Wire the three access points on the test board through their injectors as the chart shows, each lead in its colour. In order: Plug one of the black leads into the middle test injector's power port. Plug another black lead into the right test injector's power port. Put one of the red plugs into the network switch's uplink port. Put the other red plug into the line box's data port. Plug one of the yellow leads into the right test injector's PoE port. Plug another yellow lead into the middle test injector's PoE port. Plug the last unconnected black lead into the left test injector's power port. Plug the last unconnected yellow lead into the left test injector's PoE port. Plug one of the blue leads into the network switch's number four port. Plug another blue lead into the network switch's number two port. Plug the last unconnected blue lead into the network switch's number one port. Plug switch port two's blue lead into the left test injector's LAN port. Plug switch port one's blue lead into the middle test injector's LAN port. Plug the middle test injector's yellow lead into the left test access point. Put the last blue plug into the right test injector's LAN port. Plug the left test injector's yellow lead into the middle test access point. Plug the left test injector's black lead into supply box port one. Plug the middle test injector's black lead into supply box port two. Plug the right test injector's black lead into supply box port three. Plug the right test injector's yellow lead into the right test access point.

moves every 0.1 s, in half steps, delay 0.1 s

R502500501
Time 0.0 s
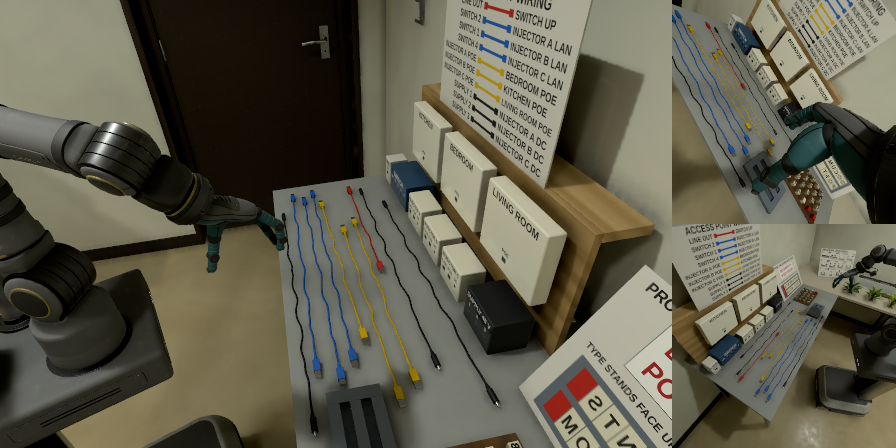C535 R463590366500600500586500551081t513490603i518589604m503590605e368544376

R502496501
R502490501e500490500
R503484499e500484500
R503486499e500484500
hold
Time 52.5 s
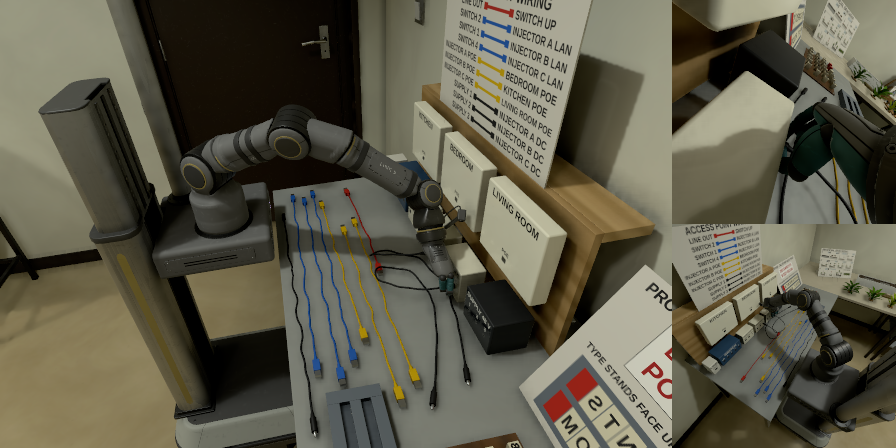C535 R552666420516599502500502400003t512528590i515549593m506538553e474579448

Rt500496499i499503499
Rt500496500
Rt501498501i500503500m500499502
Rt502501501i500501500m500500505
Rm500500505
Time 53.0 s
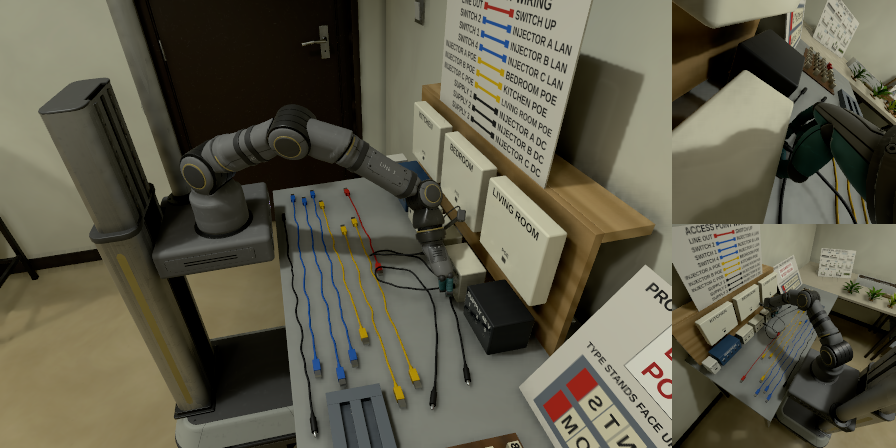C535 R551666420516599502500502400008t512524590i515552592m506538553e474579448

Rm500500505
Rm500499504
Rm500499504
hold
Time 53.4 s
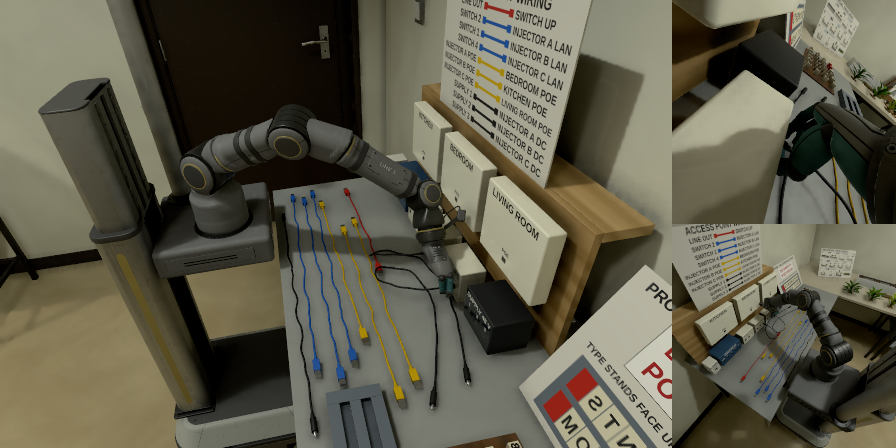C535 R552666420516599502500502400007t514526591i515553592m506537559e474579448

R498496499
R496488500m500500501
R489476499
R479462497
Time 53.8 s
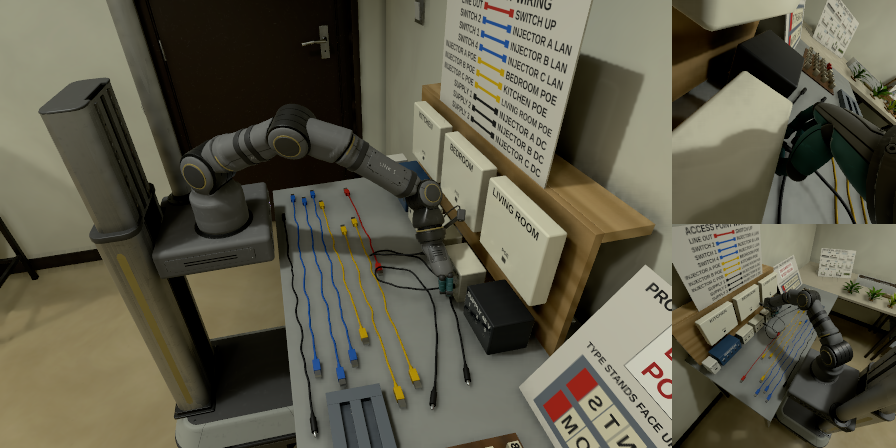C535 R551665420516599502500502400006t514526591i515553592m506537562e474579448

R464444491
R450434490
R440430489e443430495
R440436489e442436497
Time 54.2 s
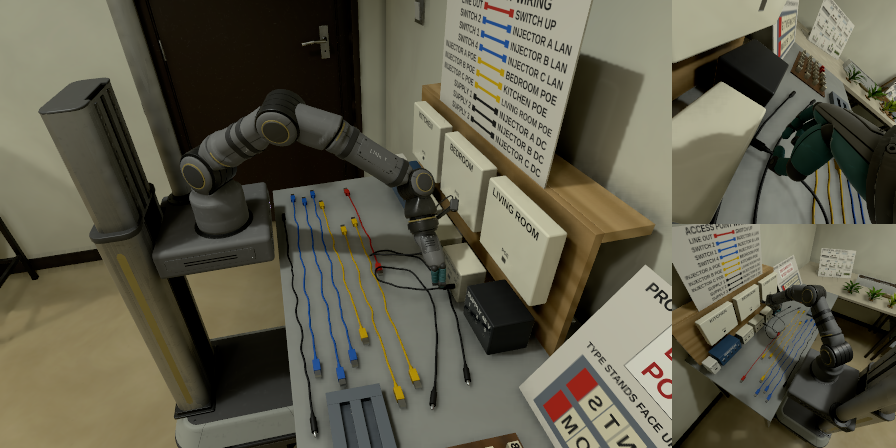C535 R546657419516599502500502400006t514526591i515553592m506537562e468570448

R453452490e453452499
R469468494
R486486497
hold
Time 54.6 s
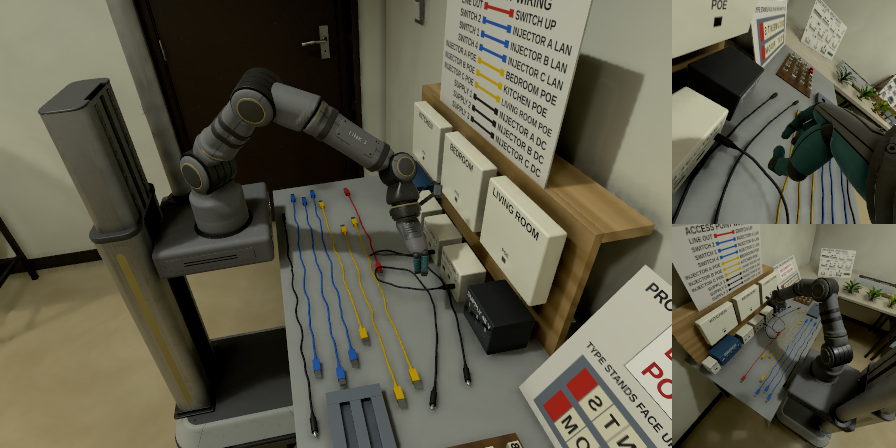C535 R537647417516599502500502400006t514526591i515553592m506537562e459560448

hold
hold
Rt501499501i500501501m500500501
Rt501495506i499508508m499501510
Rt500481513i500522513m498511528
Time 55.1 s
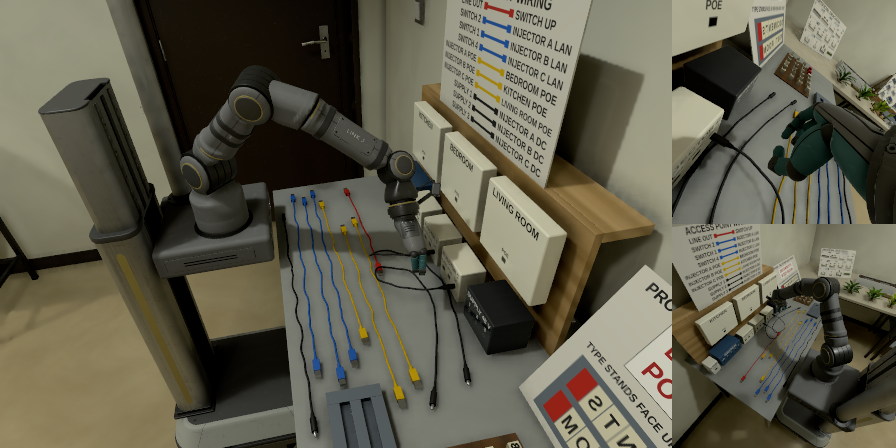C535 R536647417516599502500502400007t515526591i515554593m506536563e459560448

Rt500470512i502531510m499537539
Rt500471507i505526504m500549532
Rt498481501i505512500m501538516
Rt498490498i504505499m502523502
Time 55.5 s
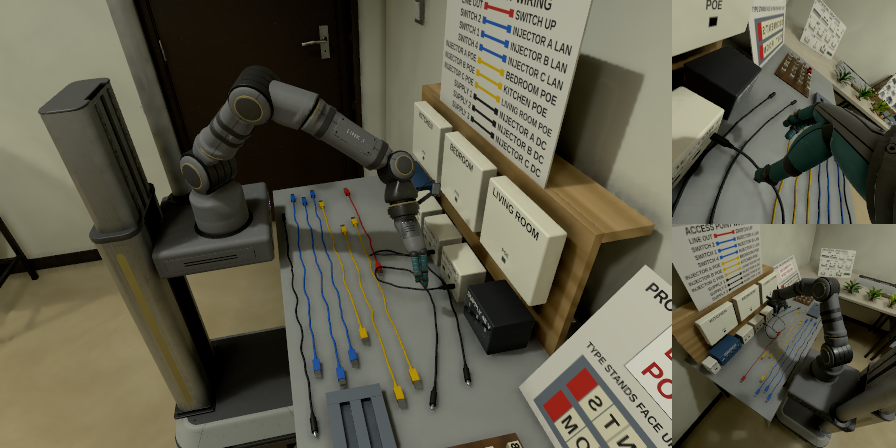C535 R536647417516599502500502400073t515495605i517586605m504575605e459560448

Rt498496499m501510499
hold
hold
hold
R497500510500496500500t500507501i500495501m500497500
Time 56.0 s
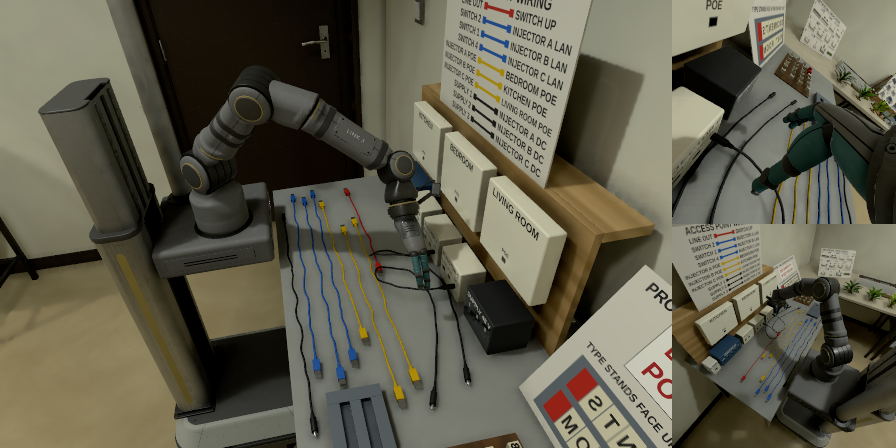C535 R536647417516599502500502400081t513489603i520589604m505590605e459560448

R492500526500492500500t500512501i500489501m500491500
R486500554500482500500t500514501i500486501m500487500
R479500582498472499500t500513500i500488500m500487500
R471500608498460499500t500512500i500489500m500488500
